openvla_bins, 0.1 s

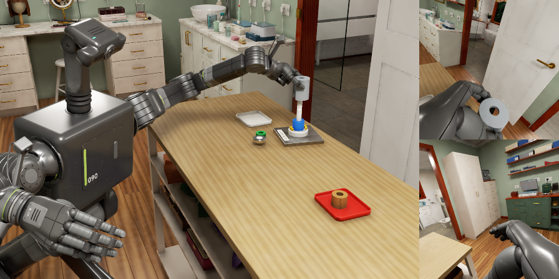R -186 160 802, 76 38 52, 54 6 -84, 96, tips 15 -12 123, 21 106 124, 4 106 125, -13 107 122, -28 104 102. L 326 -202 1607, 79 59 16, -13 41 -90, 52, tips 15 -12 124, 24 -79 126, 6 -79 125, -10 -43 56, -22 -42 51. Base. Camera 699, -2 -91 -41

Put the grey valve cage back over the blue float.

128 128 128 128 128 128 255 128 128 128 128 128 128 128 128 128 128 128 128 128 128 128 128 139 133 128 128 128 97 128 128 128 128 128 128 128 128 128 128 128 128 128 128 128 128 128 128
